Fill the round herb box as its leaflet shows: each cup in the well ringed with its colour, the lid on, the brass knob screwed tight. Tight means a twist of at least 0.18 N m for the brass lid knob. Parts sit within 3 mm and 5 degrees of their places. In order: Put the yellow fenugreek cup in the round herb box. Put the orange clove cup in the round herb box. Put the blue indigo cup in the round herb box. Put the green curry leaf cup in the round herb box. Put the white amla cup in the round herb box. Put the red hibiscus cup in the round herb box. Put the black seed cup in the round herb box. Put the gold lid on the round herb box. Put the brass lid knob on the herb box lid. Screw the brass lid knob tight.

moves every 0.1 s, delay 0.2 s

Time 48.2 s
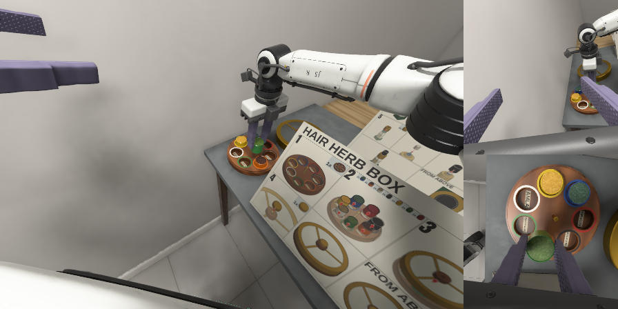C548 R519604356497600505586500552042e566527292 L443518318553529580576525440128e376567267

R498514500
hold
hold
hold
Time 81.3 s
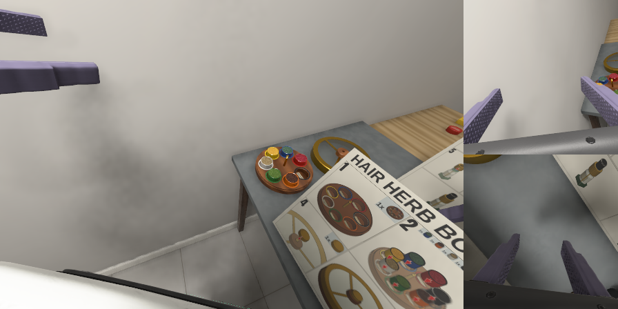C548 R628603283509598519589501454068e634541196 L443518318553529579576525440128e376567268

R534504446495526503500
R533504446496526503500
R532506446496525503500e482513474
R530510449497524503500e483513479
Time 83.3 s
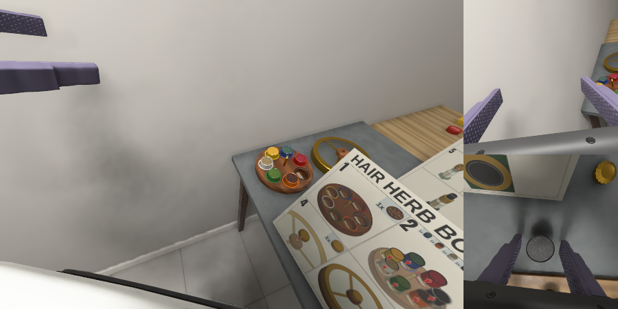C548 R660624236506600502528500404043e618557170 L443519318553529579576525440128e376567268

R500500500500500500490
R500498501500500500490
R499489502500500500490
R496478505500499500500
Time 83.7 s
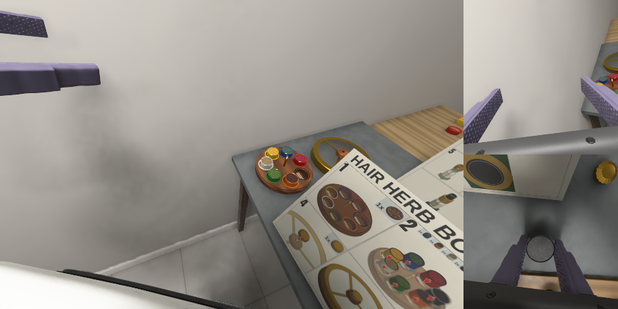C548 R660624236506600502528500404042e618557170 L443519318553529579576525440128e376568268

R488468515500496500500
R479465527500494500500e512494514
R471474539500491500500e517493522
R466485547500490501500e521488529
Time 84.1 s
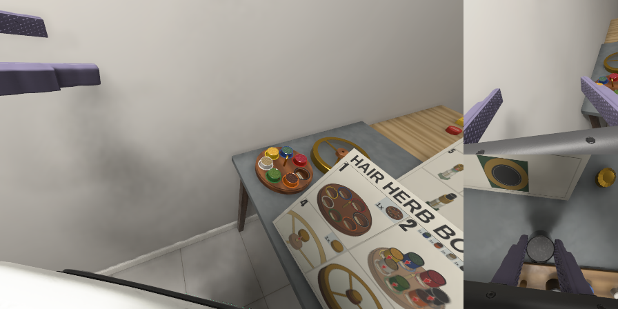C548 R657613241507600503532500405042e619555171 L443519318553529580576525440128e376568268

R463491550500489501500e522484534
R463493551500489500500e522480539
R464495551501489500500
R465496551501489501500
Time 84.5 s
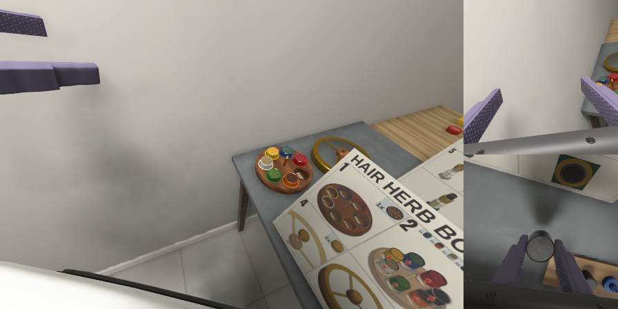C548 R642606261507600503546499411042e628550183 L443519318553529580576525440128e376567268

R465497551501489501500
R465498552501489501500
R465499552501489501500e502469558
R466500552501489500500e497471558
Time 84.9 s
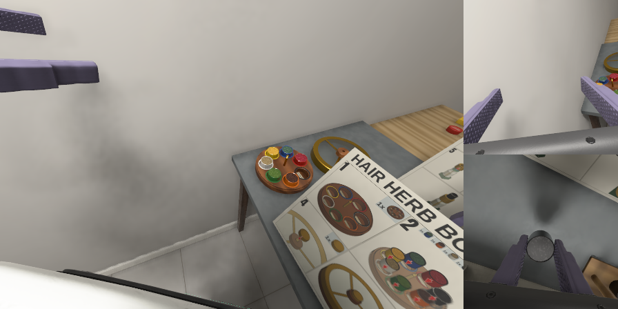C548 R624604286506600504562499421042e636535210 L443518318553529580576525440128e376567267

R466500553501488500500
R464501552501487501500
R462501551501486501500
R461501549501486500500
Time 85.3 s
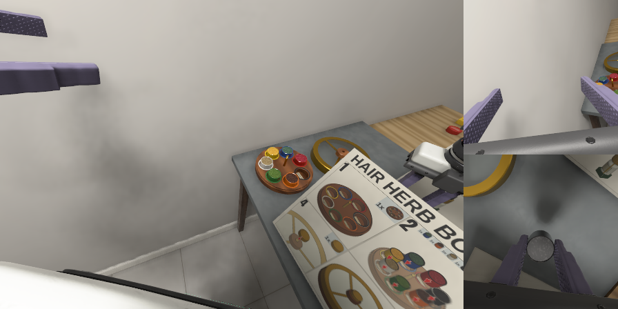C548 R608605309505600504575499434042e633524237 L443519318553529580576525440128e376567267

R459501547502484500500
R455501545502482500500e471495546
R451500539501480500500e468496543
R448500533501480500500e468500538
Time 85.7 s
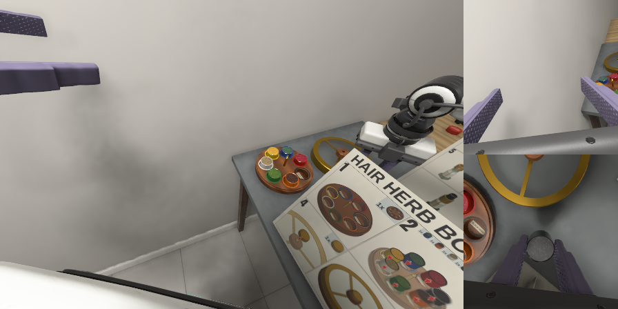C548 R593606326504600506587499451042e625522254 L443519318553529580576525440128e376567267

R448504526501481501500e469503533
R452510519501483501500
R469516510501489501500
R488519504501495500500
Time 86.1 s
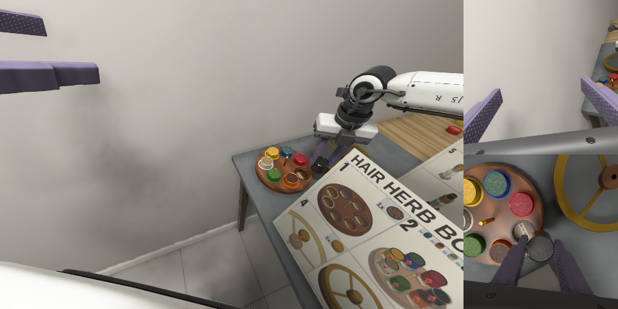C548 R570607339502600506598500478042e610522272 L443519318553529580576525440128e376567268

R498513501
hold
hold
R501500499
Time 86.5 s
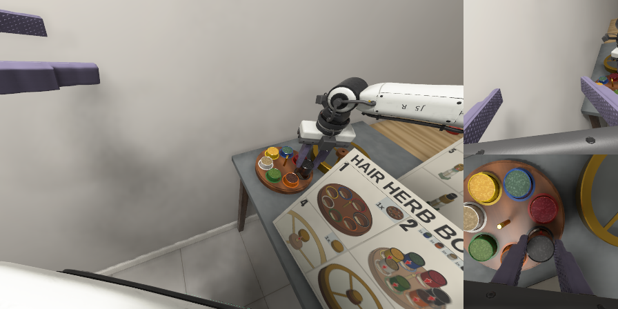C548 R564613341501600507599500485042e605525277 L443519318553529579576525440128e376567268

R501501500
R500505500
R499510499
R500513499
R500514499
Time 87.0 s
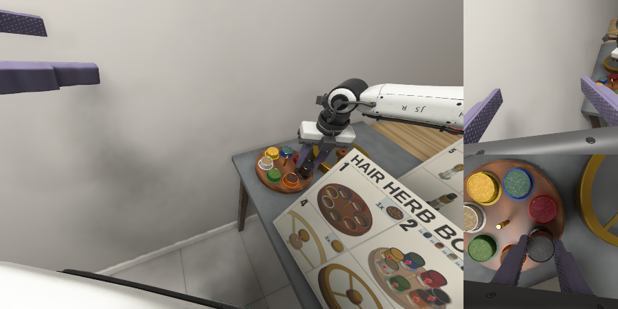C548 R564614341501600507599500485042e605526277 L443519318553529579576525440128e376567268

R500513500
R500512500500500500514
R500507500500500500512
hold
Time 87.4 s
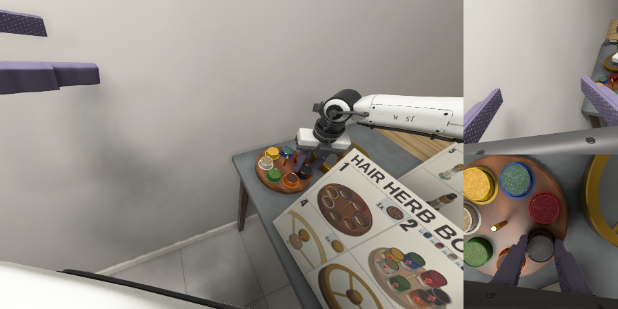C548 R564621341501600507599500485042e605529278 L443519318553529579576525440128e376567268

hold
R500498500
R501490501
R505480502501500500512
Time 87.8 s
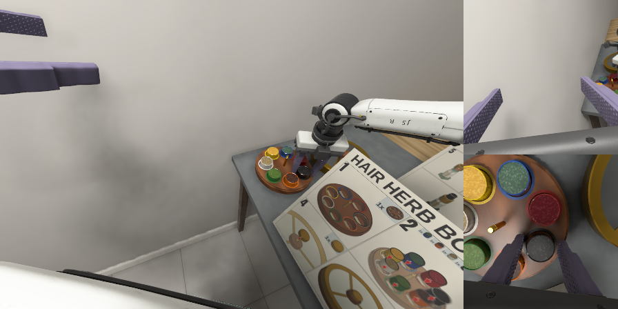C548 R564622341501600507599500485055e605530278 L443519318553529579576525440128e376567268

R517471507505500499500
R530468512509500499500
R542477517512500499500
R549488521514500498500
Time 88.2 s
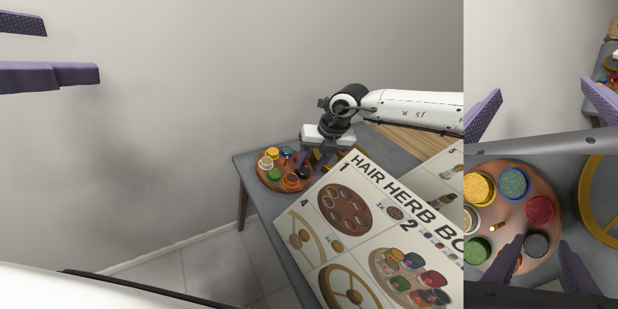C548 R568614342502599511599500485066e607526275 L443519318553529579576525440128e376567267

R553496523515501497500e522501476
R553499523515501497500e519503478
R551500522515500498500
R547503519514500498500
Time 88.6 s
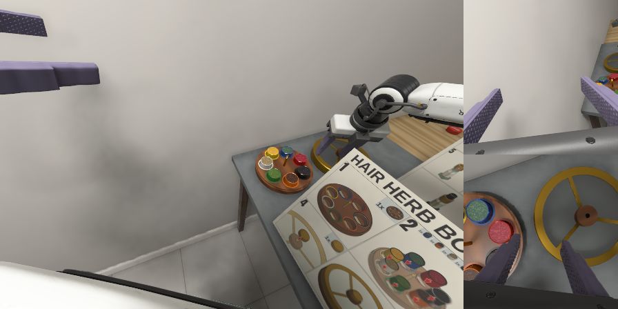C548 R588607351505595530599500485066e617524265 L443519318553529579576525440128e376567268

R533509513510500498500
R516513507505500499500
R505509503
hold
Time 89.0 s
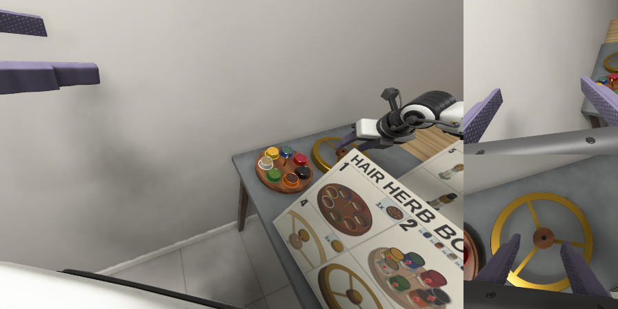C548 R607609359507587548599500485066e624528258 L443518318553529579576525440128e376567268

hold
hold
hold
R500509503
R500518507
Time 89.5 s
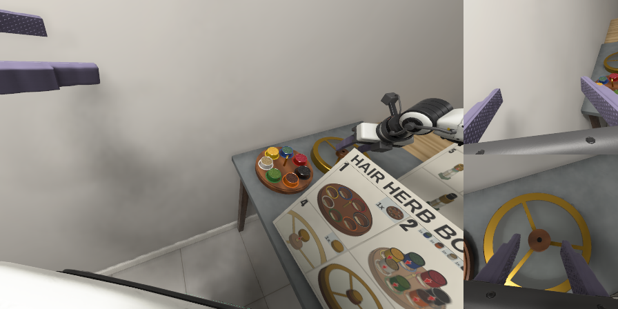C548 R608611360507587549599500485066e624530258 L443519318553529579576525440128e376567268

R500521508501499500500
R500517507501499500460
R501510503500500499460
R500503501500500499460
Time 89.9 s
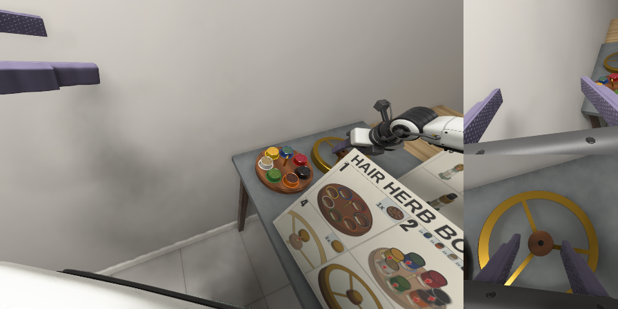C548 R608619363507587550599500486066e622534261 L443519318553529579576525440128e376567268

hold
hold
R500500500500500500460
R500500500500500500490
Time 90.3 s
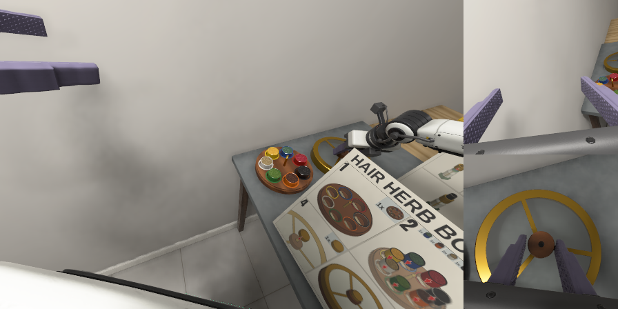C548 R608620363507586550599500486042e622534262 L443519318553529579576525440128e376567268

R500500500500500500490
R500498500500500500490
R499489500
R498475500500501500500
R492458499500502500500e502479494
R484448496500504500500e500473495
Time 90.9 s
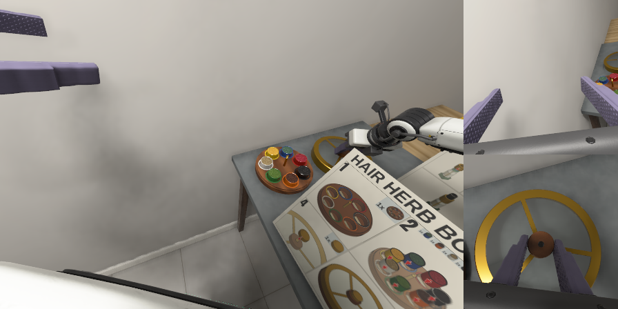C548 R608617363508587549599500485042e622533261 L443519318553529579576525440128e376567267

R473447493500507500500e496472499
R462453491500509500500
R452463490500511500500
R445474488500513500500
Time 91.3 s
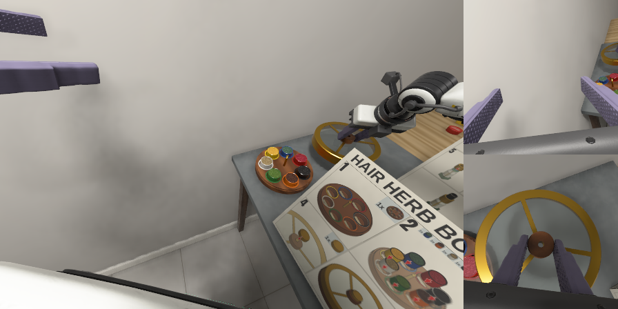C548 R599596360512586549597500477042e621523260 L443518318553529579576525440128e376567268

R442484487500514500500
R440492487500515500500e465483528
R440501487500515500500e460488530
R443511487500514500500e458496530
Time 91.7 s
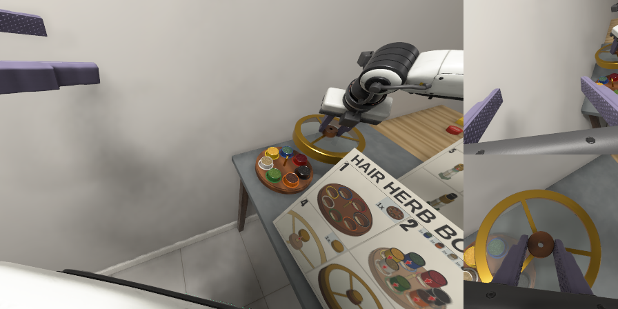C548 R576586355521586545591500458042e612515268 L443518318553529580576525440128e376567268

R453526489500511501500e462507527
R465537492500508501500e469515522
R480536495500504501500
R492527498
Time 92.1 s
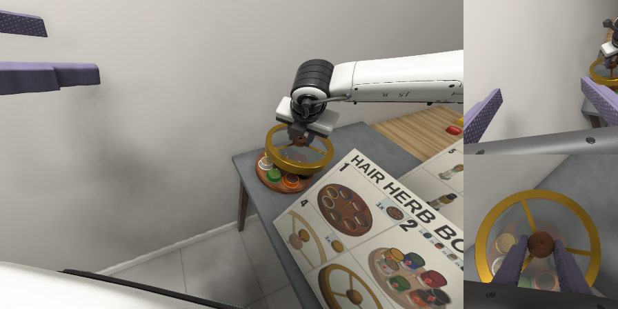C548 R553594350530587540581500441042e594513281 L443519318553529580576525440128e376567268

R499513499501500500500
R500504499
R499499500500500500500
hold
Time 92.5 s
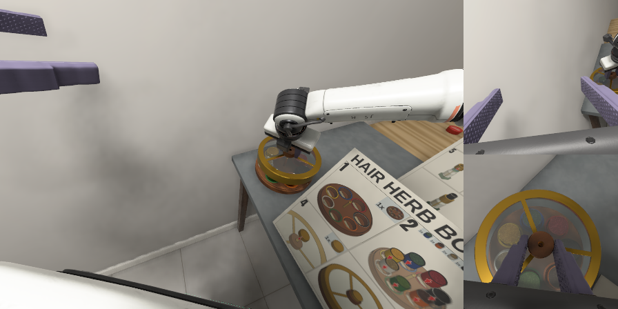C548 R550604349530586540580500439042e589519285 L443518318553529579576525440128e376567268

R500500500
R500506500
R500512500
R500516500
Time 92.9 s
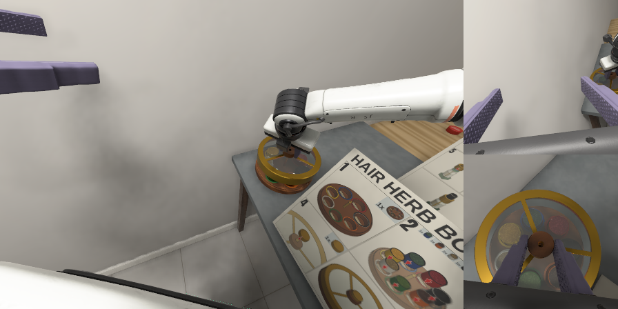C548 R550604349530587540579500439042e589519285 L443518318553529579576525440128e376567268

R500516500
R500515500
R500514500500500500515
R500509500
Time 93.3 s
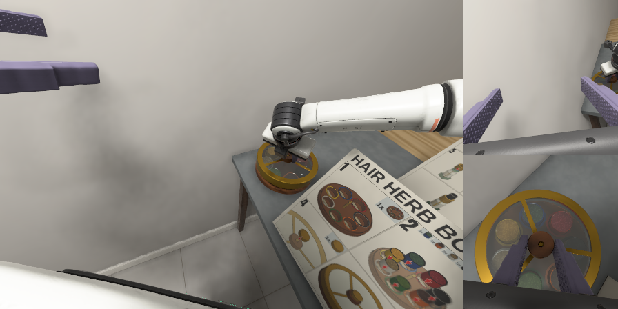C548 R550611349530587540580500439042e588523286 L443518318553529579576525440128e376567267

hold
hold
R500498499
R500489499
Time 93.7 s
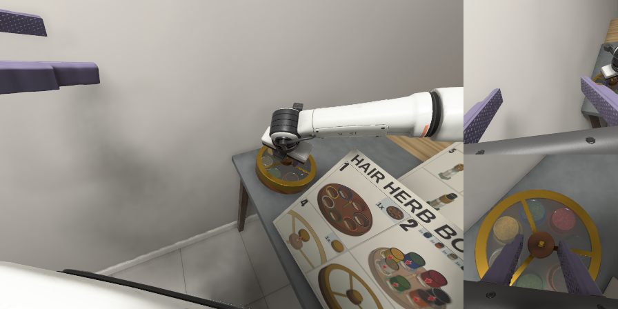C548 R550614349530586540579500439057e588525287 L443518318553529579576525440128e376567268

R500477500
R501461500e505477493
R504448500e507469489
R512444498499500501500
